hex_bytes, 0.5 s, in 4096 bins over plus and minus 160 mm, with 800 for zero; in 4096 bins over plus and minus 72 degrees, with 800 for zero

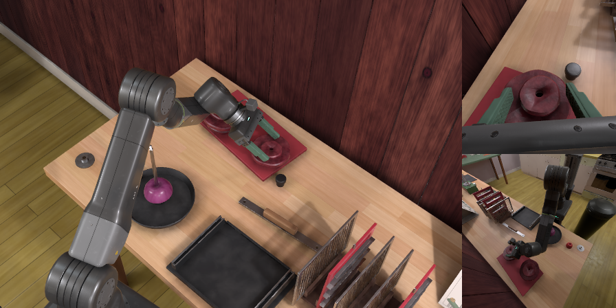R 113 1355 1080, 71 64 -29, -38 0 -92, 78. Base. Camera 1420, 0 79 61, 100 0 0

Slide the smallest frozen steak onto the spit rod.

7EA7F9853800800800A87800800800
